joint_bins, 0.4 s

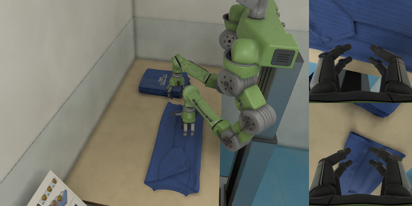R joints 20 -39 61 84 130 135 -92, 357 -299 105, 0 0 -100, -93 -36 0, 44, tips 18 -30 147, 18 30 146, -18 30 146, -18 -30 146. L joints -44 -49 60 96 128 137 -83, 254 29 116, 0 0 -100, 25 -97 0, 44, tips 18 30 147, 18 -30 146, -18 -30 146, -18 30 147. Torso joints 773. Base. Camera 230 1113 1130, 15 -78 -61, -98 -19 1

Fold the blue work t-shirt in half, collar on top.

125 133 129 122 128 127 119 89 128 128 128 128 128 128 128 128 128 128 128 128 113 144 137 103 129 127 90 90 128 128 128 128 128 128 128 128 128 128 128 128 128 128 128 128
